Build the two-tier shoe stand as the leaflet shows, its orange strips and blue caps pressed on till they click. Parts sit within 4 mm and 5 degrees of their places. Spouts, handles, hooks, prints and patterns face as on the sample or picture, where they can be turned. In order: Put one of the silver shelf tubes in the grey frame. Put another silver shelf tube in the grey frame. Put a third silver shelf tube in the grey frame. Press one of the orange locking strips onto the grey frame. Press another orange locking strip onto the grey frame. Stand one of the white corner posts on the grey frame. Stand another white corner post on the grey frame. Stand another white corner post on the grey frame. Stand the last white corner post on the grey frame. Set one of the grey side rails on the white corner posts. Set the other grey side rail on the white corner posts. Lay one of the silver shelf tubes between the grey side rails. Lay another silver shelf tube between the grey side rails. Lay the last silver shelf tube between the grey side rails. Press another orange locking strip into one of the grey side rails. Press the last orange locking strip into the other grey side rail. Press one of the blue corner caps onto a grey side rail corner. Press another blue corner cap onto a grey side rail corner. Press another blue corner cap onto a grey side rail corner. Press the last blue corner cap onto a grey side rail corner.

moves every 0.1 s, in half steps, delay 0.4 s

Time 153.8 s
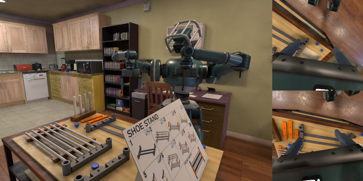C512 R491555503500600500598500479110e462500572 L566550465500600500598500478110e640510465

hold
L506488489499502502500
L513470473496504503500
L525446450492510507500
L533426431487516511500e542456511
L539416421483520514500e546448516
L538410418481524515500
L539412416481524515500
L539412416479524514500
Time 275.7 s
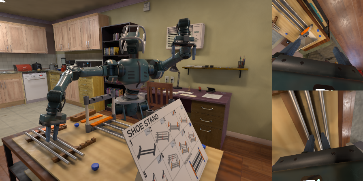C512 R393606427487598484443479421023e395528507 L567505482494594467600507503110e594493560

R500500500500500500477
hold
hold
hold
hold
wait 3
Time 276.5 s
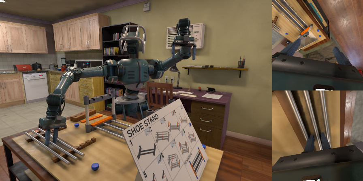C512 R393608427487598484443479421023e396529507 L567505482494594467600507503110e594493560

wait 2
R500474500
R500444500
R500418500
R504406502
R512392502
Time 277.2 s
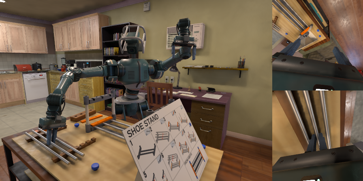C512 R393608427487598484443479420011e396529507 L567505482494594467600507503110e594493560

R526384507
R550392516
R576404523e497462510
R594424528e504462505
R606436531e510470499
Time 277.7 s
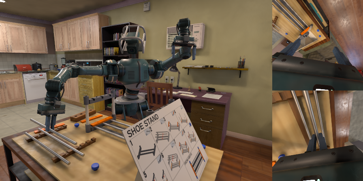C512 R395585427487598483443479421011e392521511 L567505482494594467600507503110e594493560

R612450534e515476493
R616454534
R615460536
R618460535
R618464535
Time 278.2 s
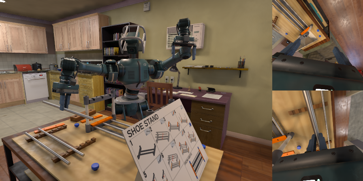C512 R417563434487598483443478421011e393512511 L567505482494594467600507503110e594493560

R620466536e554464477
R617470536
R617472536
R620478536
R618488535
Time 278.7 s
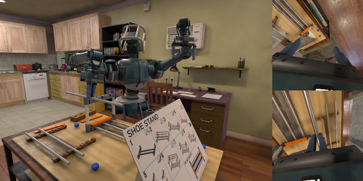C512 R446553443487598483443478421011e403505506 L567505482494594467600507503110e594493560

R604516532
R584544525e555500482
R549556515
R519550506
R502530501
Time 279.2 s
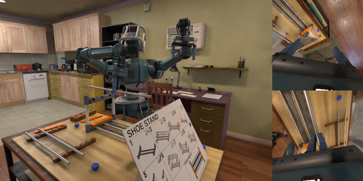C512 R477548453487598483443478421011e421499500 L567505482494594467600507503110e594493560

R498512499
hold
hold
R499508497
R499518497
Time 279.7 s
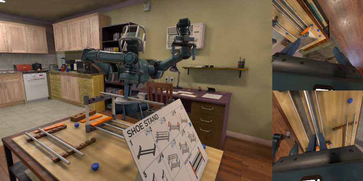C512 R485559455487598483443479421011e425502498 L567505482494594467600507503110e594493560

R500524500
R500524500
R500520500
R500516500
R500508500
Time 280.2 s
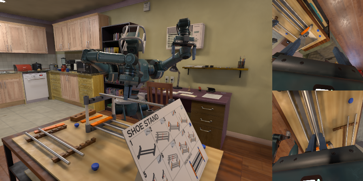C512 R485562455487598483443479421011e425503497 L567505482494594467600507503110e594493560

hold
hold
R500500500500500500512
hold
hold
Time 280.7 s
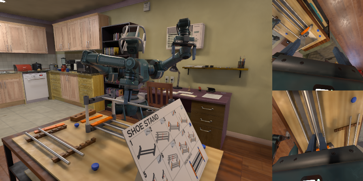C512 R485566455487598483443479421011e425504497 L567505482494594467600507503110e594493560

hold
R500498500
R501488503
R504474505
R505462507
R500460504
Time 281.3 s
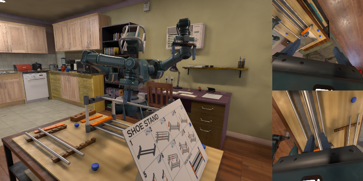C512 R485566455487598483443479421023e425504497 L567505482494594467600507503110e594493560

R469474494498500499500
R431492480497500496500
R398512469497498494500e416516525
R386524463493498492500
R382530461491498491500
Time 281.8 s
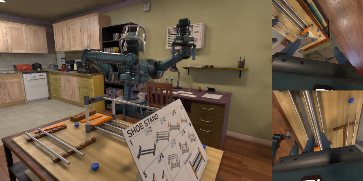C512 R486558456487598483443479421023e424502498 L567505482494594467600507503110e594493560

R382534461492498489500
R383534459492496489500
R383534459492496489500
R383534459492498489500
R385536460490498490500e449532543
